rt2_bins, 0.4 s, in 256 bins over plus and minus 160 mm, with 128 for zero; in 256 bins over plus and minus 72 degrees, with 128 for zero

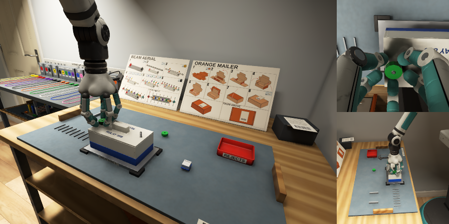R 573 57 106, 0 0 -100, -90 -43 0, 33, tips 0 -24 146, 23 -8 146, 14 20 147, -14 20 147, -23 -8 146. Base. Camera 166 -254 338, 90 21 -38, 25 -97 5

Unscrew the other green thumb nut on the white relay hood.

0 128 128 128 128 128 120 201 128 128 128 128 128 128 128 128 128 128 128 128 128 128 128 128 128 128
